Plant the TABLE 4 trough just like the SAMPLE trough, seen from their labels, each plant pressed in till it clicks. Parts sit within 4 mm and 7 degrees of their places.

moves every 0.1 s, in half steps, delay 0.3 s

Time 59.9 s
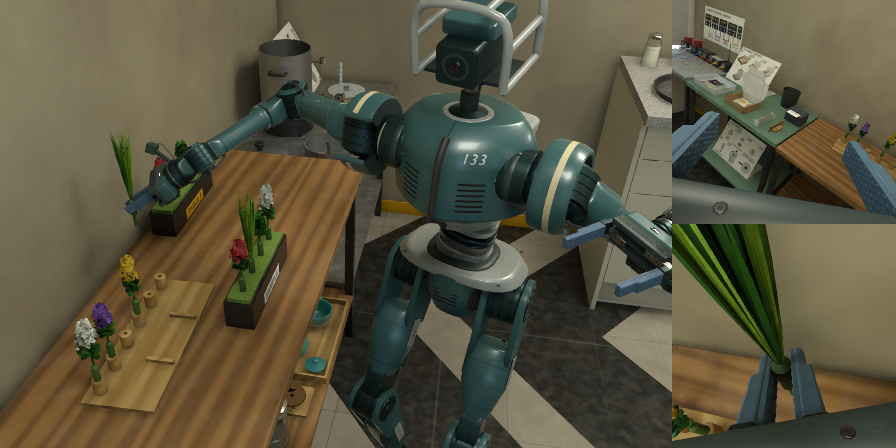C534 R376713589417554484480499598014e478668646 L596651448407511464464496593110e675701507

R533526599500496500500
R535530599
R538530596
R544534595
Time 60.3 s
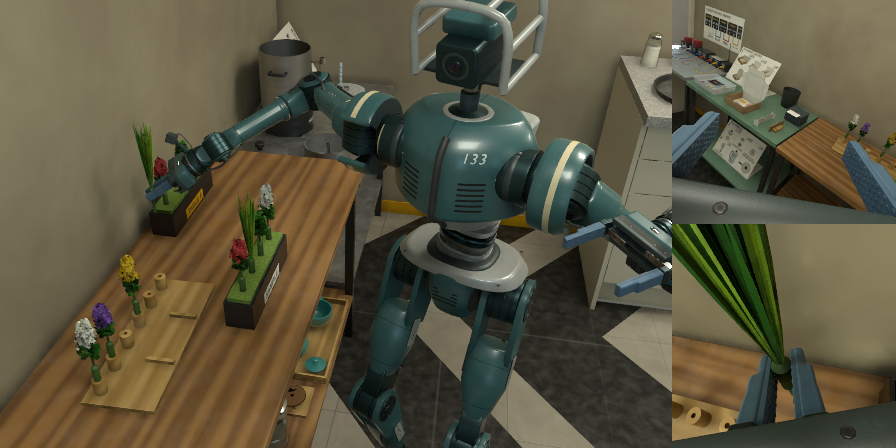C534 R383718610418553481477499597014e492663653 L596651448407511464464496593110e675701507

R546536592500502500500
R536536596500508500500
R519534602500514500500
R491528603500522500500
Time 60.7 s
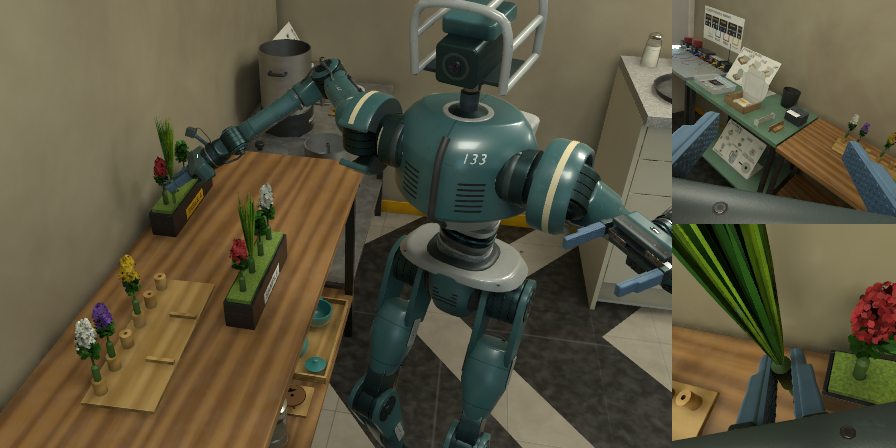C534 R391724631418553480475499597014e500657655 L596651448407511464464496593110e675701507

R465520600500528498500
R450510585502530498500
R444502568502530500500
R451498546500524500500
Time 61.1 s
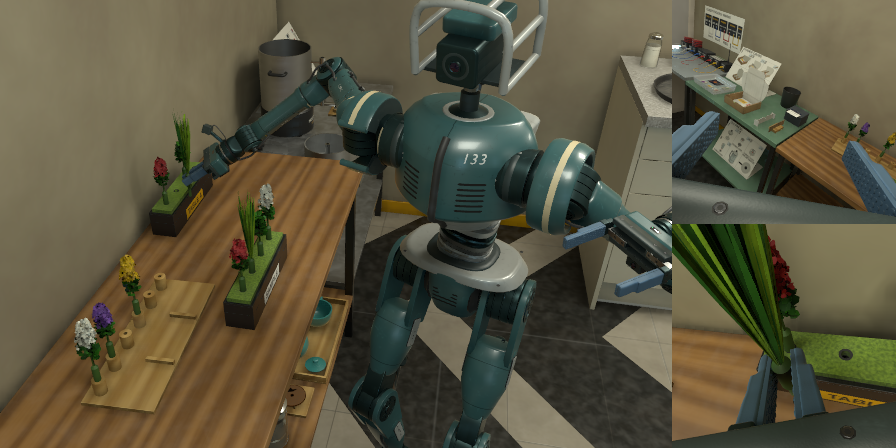C534 R395731653416553488485499599014e502657655 L596651448407511464464496593110e675701507

R464498531500516500500
R481498515500508500500
R493498504500504500500
hold
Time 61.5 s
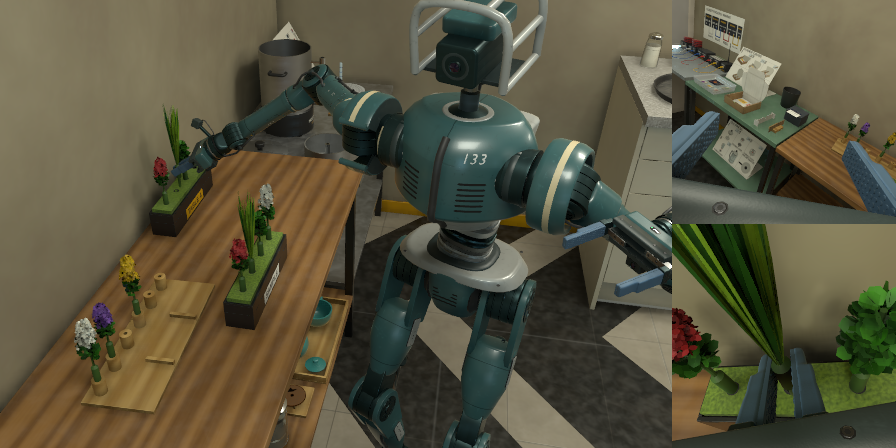C534 R384732668416554504505499600014e492661653 L596651448407511465464496593110e675701507

hold
hold
R499504496
R500506492
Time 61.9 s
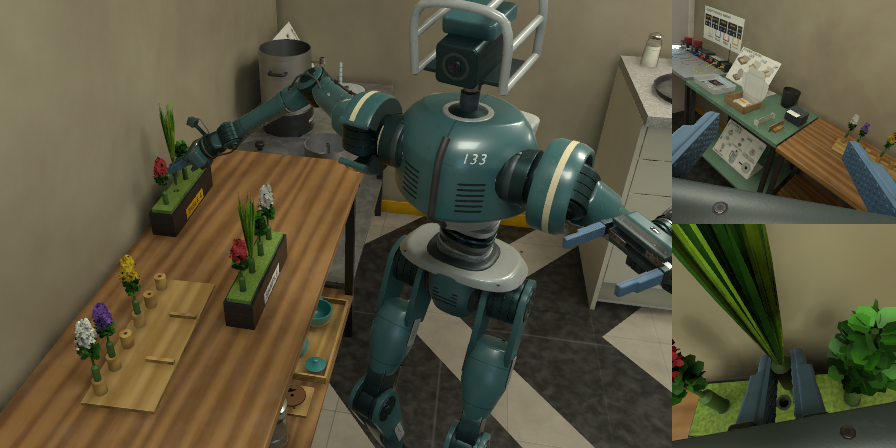C534 R382732670416554508509499600014e490661652 L596651448407511464464496593110e675701507

R502506489
R502506491
R502508489
R504508489
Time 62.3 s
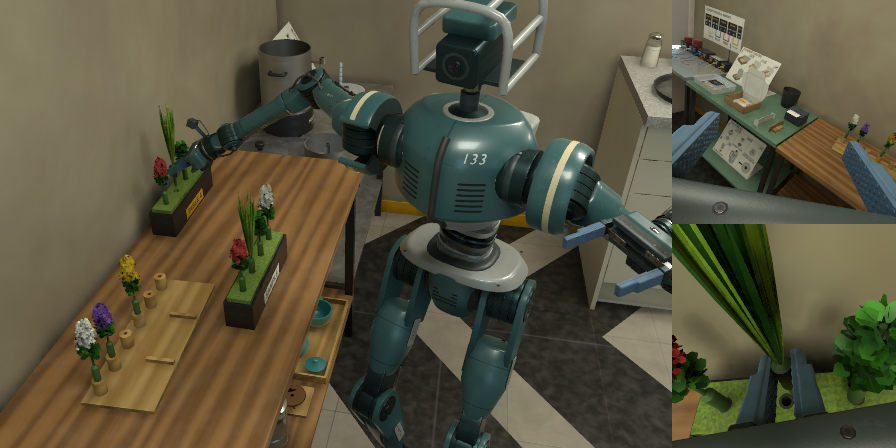C534 R382733669416554508508499600014e491663652 L596651448407511464464496593110e675701507

R502506491498500500500
R501508494
R501512496
R500512500
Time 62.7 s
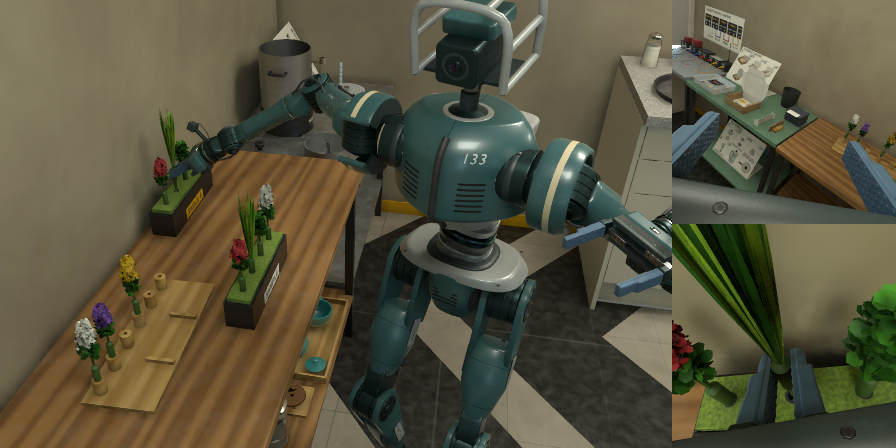C534 R383734666416554508509499600014e493666653 L596651448407511464464496593110e675701507

R500510502
R500512500
R500512498
R500512500
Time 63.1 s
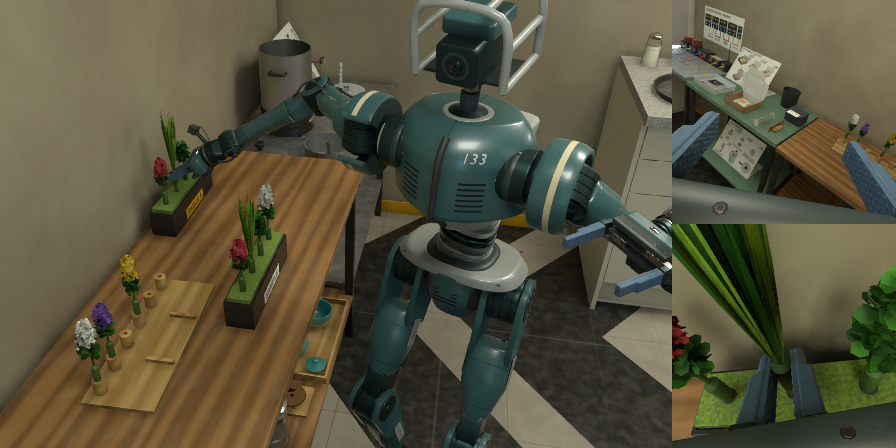C534 R383736666416553507508499600014e493668653 L596651448407511464464496593110e675701507

R500512500
R500512500
R500512500
R500512500
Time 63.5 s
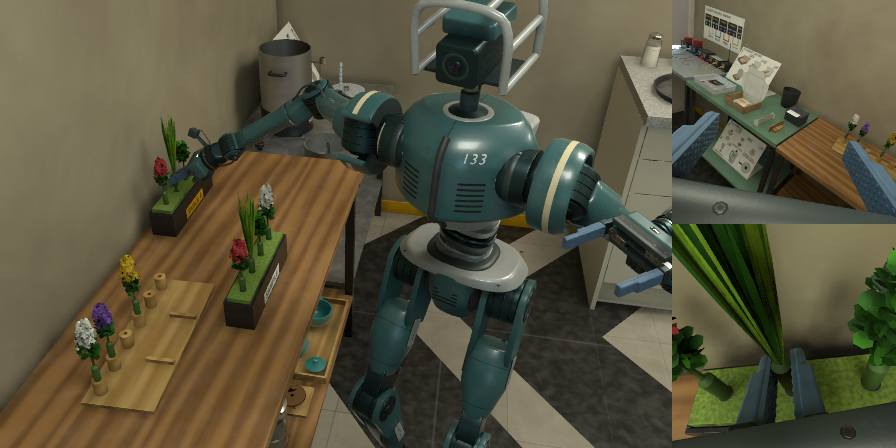C534 R383739666416553507508499600014e493670652 L596651448407511464464496593110e675701507

R500512500
R500512500
R500512500
R502512500
